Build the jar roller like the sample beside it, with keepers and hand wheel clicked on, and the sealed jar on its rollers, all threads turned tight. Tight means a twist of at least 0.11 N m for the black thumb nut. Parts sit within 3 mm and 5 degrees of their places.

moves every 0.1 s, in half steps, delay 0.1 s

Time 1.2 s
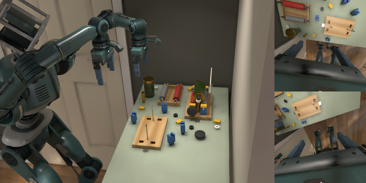C533 R456656521500600500470500405110e404613468 L491676567501600500469500405110e451632630

hold
B503498501
B512494502
B524488505
B535481507
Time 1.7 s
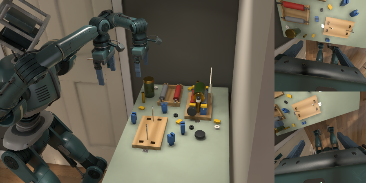C533 R458655519500600500470500405110e406613466 L493676566501600499470500405110e452632629

B543476509
B550473510
B554472511
B556471512
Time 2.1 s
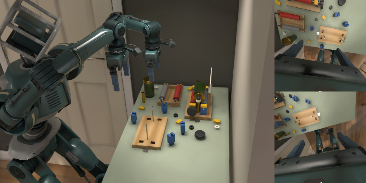C533 R474656505500600500473500404110e422613453 L508676553501600500472500404110e464632617

B554471511
B550473510
B543477509
B535482508
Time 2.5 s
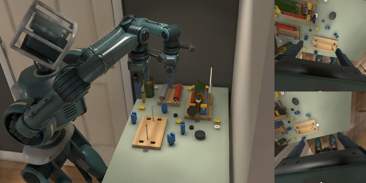C533 R495656490500600500476500403110e444613436 L527676539501600500476500403110e481632601

B524487505
B512493502
hold
hold
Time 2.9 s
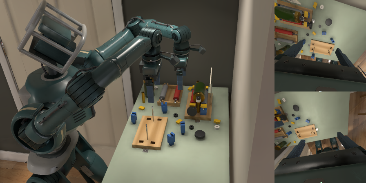C533 R503656485500600501477500403110e455613428 L534676534500600500477500403110e489632594

hold
hold
hold
hold
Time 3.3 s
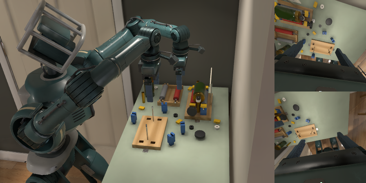C533 R502656485500600500477500403110e455613428 L534676535501600500477500403110e489632594

hold
L495512509500498500500
L490526519500496500460
L482546538500494500460
L475564550500492500460
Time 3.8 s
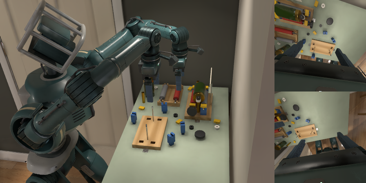C533 R502656485500600500477500403110e455613428 L533679537501600500478500402109e488634597

L471574557500490500460
L470576561499490502460
L468578560499490502460e462534557
L468578560500490500463
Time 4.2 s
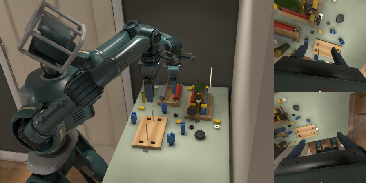C533 R502656485500600500477500403110e455613428 L526696550500600499486500401069e480644613

L470576561502490501500
L470578561502490501500
L471578557500490500500
L475574550500492500500
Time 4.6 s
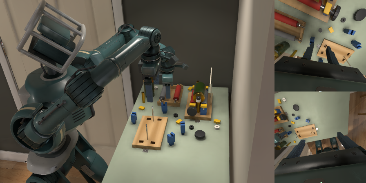C533 R502656485500600500477500403110e455613428 L520711562500600500493500400037e473650621

L483556536500494500500
L490536519
L496518507500498500500
hold
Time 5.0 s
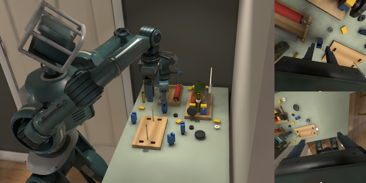C533 R502656485500600500477500403110e455613428 L516724570500600500497500400036e467657626

hold
hold
hold
L500514500
L499528502
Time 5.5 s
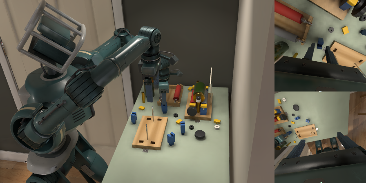C533 R502656485500600500477500403110e455613428 L516725570500600500498500400036e467657626

L499534502
L499534502
L500526500
L500514500
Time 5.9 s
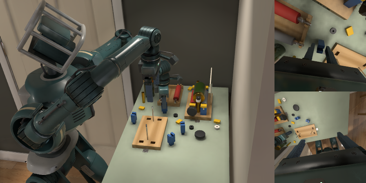C533 R502656485500600500477500403110e455613428 L516732570500600500498500400036e468658626

L500506500
hold
hold
L500500500500500500464
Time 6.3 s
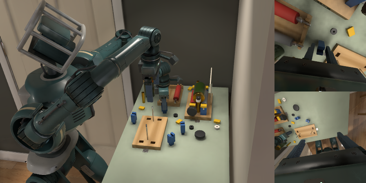C533 R502656485500600500477500403110e455613428 L516733570500600500498500400036e468659626

hold
hold
hold
L500498500
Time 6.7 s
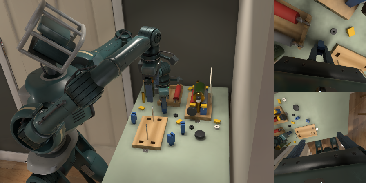C533 R502656485500600500477500403110e455613428 L516733570500600500498500400019e468659626

L499484497e502486496
L498464492500502500500e497484501
L492440477500506500500
L485422460500512500500
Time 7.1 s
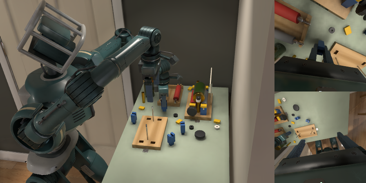C533 R502656485500600500477500403110e455613428 L515728569500600500497500400019e468657625

L480416444500518500500
L475424437502520501500
L474454434502520501500
L476494439499518502500
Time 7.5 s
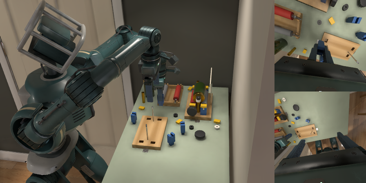C533 R502656485500600500477500403110e455613428 L510711557501600501483501401019e472652622

L486544463497512501500e525500479
L495580488e516512488
L500576500e510518494
L502550501
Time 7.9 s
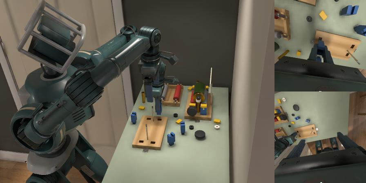C533 R502656485500600500477500403110e455613428 L508722550500600500476500403019e477651617

L500522500
hold
hold
hold
hold
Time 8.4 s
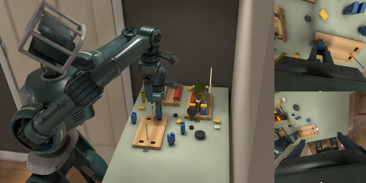C533 R502656485500600500477500403110e455613428 L508726550500600499476500403019e478653617

L500500500
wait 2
L500504500
L500510500503498499500
L500512500
L500512500
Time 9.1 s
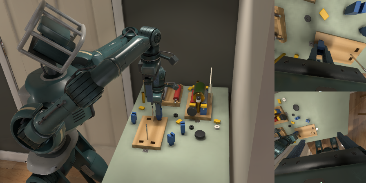C533 R502656485500600500477500403110e455613428 L508728550500600501477501403019e479653617

L499516502
L499520502
L500518500
L500512500
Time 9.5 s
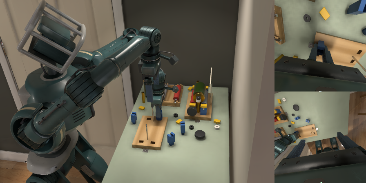C533 R502656485500600500477500403110e455613428 L508732550501600501477501403019e480654616

L500506500
hold
hold
R493508492 L500502500500500500510
R485518481 L500500500
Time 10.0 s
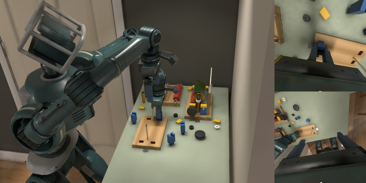C533 R502656485500600500477500403110e455613428 L508732550501600501477501403019e480655616

R472534464 L500486500500502500500
R459548450 L501466494500504500500
R452556442 L508444473500512500500
R451558439e465514429 L515436447500524500517
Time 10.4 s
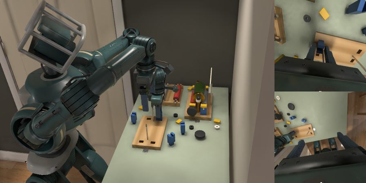C533 R495664477500600500477500403110e450616414 L508727549500600501475501403029e480652615

R453556440 L522458421500538500500
R454550446 L527486403499548502500
R465538459 L529502395499550502500e561488403
R479524475 L529506395498550499500e552494403
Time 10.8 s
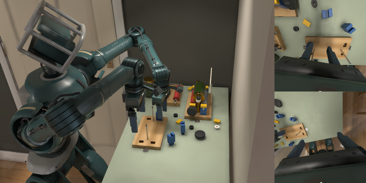C533 R486675466500600501477501403110e444619403 L512720534500600501452501413046e489649603

R490512490 L527508403498548499500e542502409
L523512415498542499500e533508418
L516516441500528500500
L509518466500516500500
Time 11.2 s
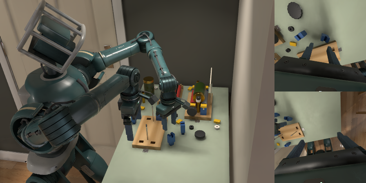C533 R483678462500600500477501403110e442621400 L518722513500600500424500435046e499648583

L505512487
L500504496498502499500
L500500500
hold
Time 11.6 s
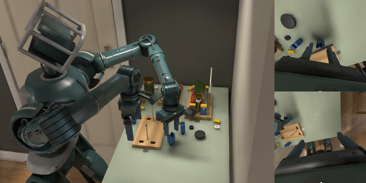C533 R483678462500600500477500403110e442621400 L519724508500600500419500441046e501650578

hold
L500514500
L500528500
L500536500
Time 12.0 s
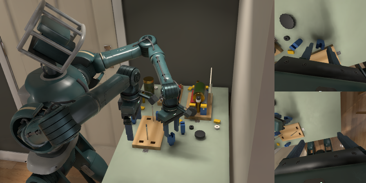C533 R483678462500600500477500403110e442621400 L519726508500600500419500441046e501651578

L500536500
L499526502
L499516502500500500460
L500508500500500500460
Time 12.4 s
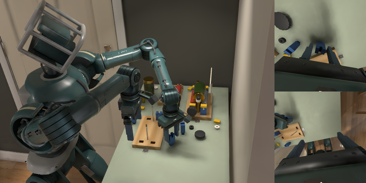C533 R483678462500600500477500403110e442621400 L519733508500600500419500441043e502655578

L500502500500500500460
L500500500500500500466
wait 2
L500498500
L500484500
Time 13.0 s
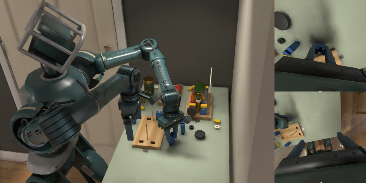C533 R483678462500600500477500403110e442621400 L519733508500600500419500441029e502655578

L500466500e496478503
L498438499500502500500e493464510
L493414501500506500500e489456512
L478404502499516502500e486454517
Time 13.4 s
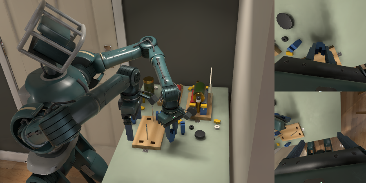C533 R483678462500600500477500403110e442621400 L519726508500600500419500441029e501651579

L462406502501526503500
L445418505500538500500
L431434506500550500500
L421452507500556500500
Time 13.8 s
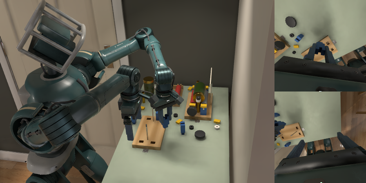C533 R483678462500600500477500403110e442621400 L509704509500600499407500462029e497640584

L419470506502558501500e490480510
L419494506502560501500e494490506
L422518506499556502500e500504504
L440554506499542502500
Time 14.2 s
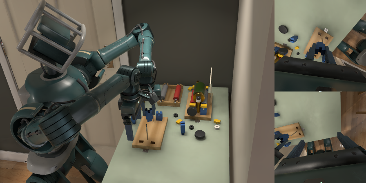C533 R483678462500600500477500403110e442621400 L494699510501600500400501500029e495638585

L464584503499526502500
L481598501501512503500
L493594501500504500500
L500570500e510530490
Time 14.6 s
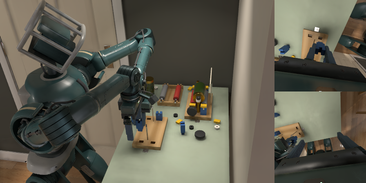C533 R483678462500600500477500403110e442621400 L485715511499600500403499523029e498646584

L500544500
L500520500
L500506500
hold
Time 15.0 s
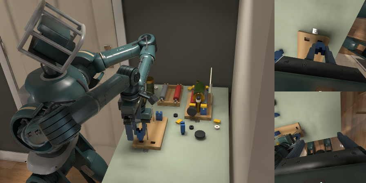C533 R483678462500600500477500403110e442621400 L485726511500600500403500523029e500651582

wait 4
L501506498
L501512498501500498500
L500514500
L500514500
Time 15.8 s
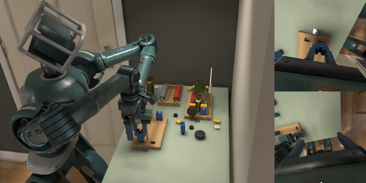C533 R483678462500600500477500403110e442621400 L485727511500600500403500523029e500651581

L500518500
L500520500
L500516500
L500512500
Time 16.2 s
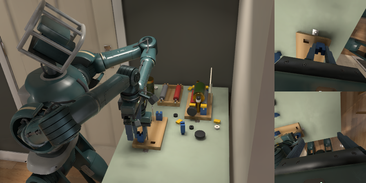C533 R483678462500600500477500403110e442621400 L485732511501600500403500523029e501654581

hold
hold
L500502500500502500510
hold
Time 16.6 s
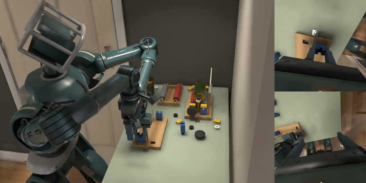C533 R483678462500600500477500403110e442621400 L485733511501600500403501523029e501654580

L500502500500500500500
hold
L500496500
L500484500
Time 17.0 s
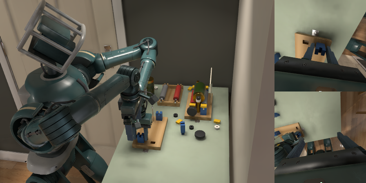C533 R483678462500600500477500403110e442621400 L485733511501600500403501523039e501655580

L502464501
L502434501
L504410500500500500497e485448515
L520404506500498500500
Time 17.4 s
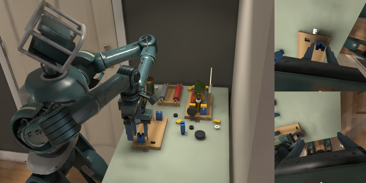C533 R483678462500600500477500403110e442621400 L485722511501600500403501523039e499647583

L541414513500494500500
L570452522500492500500
L591490529502490501500
L598520533501488503500e495518527
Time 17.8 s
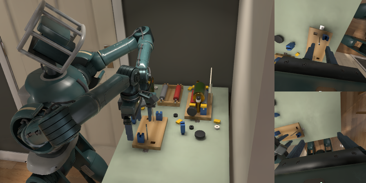C533 R483678462500600500477500403110e442621400 L496708515501600500402501519036e495644590

L598534533500488500500
L597538532500490500500
L597540532500490500500
L593542530499490497500
